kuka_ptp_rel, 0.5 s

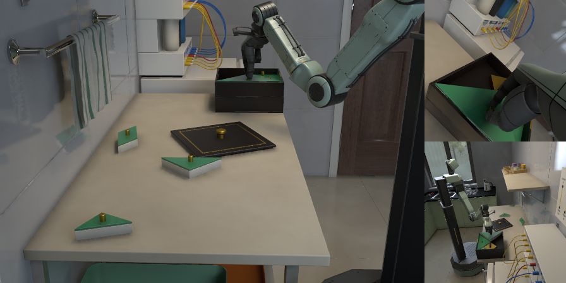R joints 79 32 101 -19 -97 21, 150 -645 941, -2 -3 -100, -32 -95 4, 1, tips 20 41 149, 22 68 151, 8 54 76, -13 52 67. Torso joints 572. Base. Camera 1129 875 1332, -45 -83 -34, -88 48 0

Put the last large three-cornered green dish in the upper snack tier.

PTP_REL {A1 0.01, A2 -0.55, A3 -0.51, A4 0.03, A5 1.01, A6 0.32}
GRIP(0.0)
